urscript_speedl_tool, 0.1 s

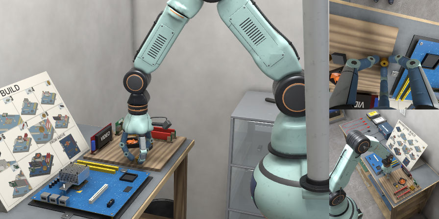R -81 573 1214, -1 100 0, -64 0 -77, 26, tips 0 -21 146, 18 10 146, -18 10 146. Base. Camera 605, 0 32 95, 100 0 0

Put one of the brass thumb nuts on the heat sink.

speedl(in_tool([0.000, 0.000, 0.000, 0.00, 0.00, 0.00]), a=5)
rq_move(223)
set_thumb([0.000, 0.000, 0.000])
set_index([0.000, 0.000, 0.000])
set_middle([0.000, 0.000, 0.000])
set_base([0.000, 0.000, 0.00])
